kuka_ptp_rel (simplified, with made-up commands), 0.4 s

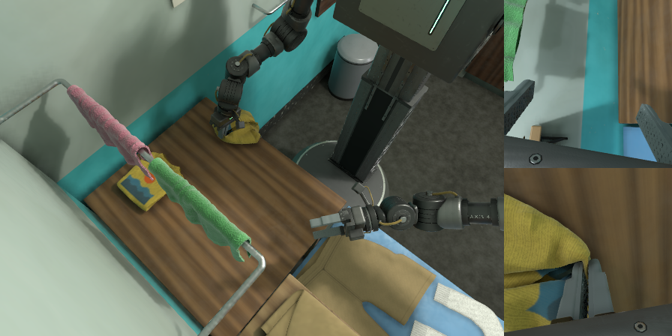R joints -3 14 6 90 -37 -68 -58, 433 -362 801, 27 -5 -96, 96 1 27, 4. L joints 39 44 -93 99 32 -10 -39, 553 145 1004, 76 -61 -21, -17 12 -98, 110. Torso joints 931. Base. Camera 854 218 1882, -32 -33 -89, -68 73 -2

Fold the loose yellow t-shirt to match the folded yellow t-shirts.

R: PTP_REL {A1 4.32, A2 0.10, A3 -6.41, A4 -1.14, A5 5.58, A6 -0.67, A7 0.44}
R: GRIP(0.0)
L: PTP_REL {A1 -0.02, A2 0.04, A3 -0.01, A4 0.05, A5 0.03, A6 0.01, A7 -0.03}
